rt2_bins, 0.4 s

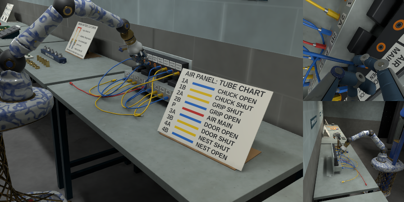R 724 -74 192, 52 0 -86, 86 0 52, 16, tips 0 28 102, 9 2 144, -11 3 145. Base. Camera -236 -1452 609, 56 75 -36, 81 -59 2

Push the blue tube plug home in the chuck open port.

0 131 128 128 128 128 128 227 128 128 128 127 129 128 129 128 127 128 128 128
